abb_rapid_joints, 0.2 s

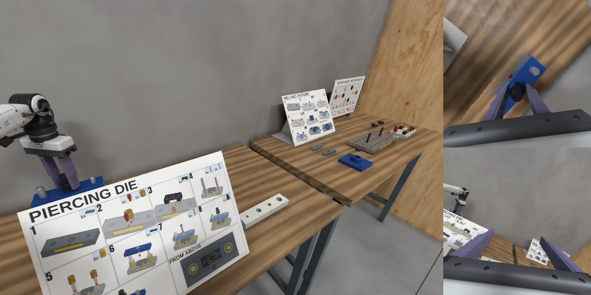R joints 65 47 3 139 -93 79 7, 371 -129 1395, 67 74 -7, 69 -59 42, 128. L joints 84 83 -74 52 -97 97 167, 351 718 1005, 0 0 -100, -31 95 0, 49. Torso joints 405. Base. Head 28 28. Camera 150 43 1402, 78 41 -47, 47 -88 0
T_ROB_R: MoveAbsJ [64.8,47.2,3.0,139.5,-93.4,78.9,7.0], vmax, fine, tool0;
T_ROB_R: g_MoveTo 128.0;
T_ROB_L: MoveAbsJ [83.8,82.7,-74.2,51.9,-96.8,97.3,166.7], vmax, fine, tool0;
T_ROB_L: g_MoveTo 48.6;
Set_torso [405.2];
Set_base [0.0,0.0,0.0];
Set_head [27.9,28.1];

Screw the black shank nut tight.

T_ROB_L: MoveAbsJ [83.8,82.8,-74.2,52.0,-96.8,97.4,166.8], vmax, fine, tool0;
T_ROB_L: g_MoveTo 15.8;
Set_base [0.3,-0.1,0.0];
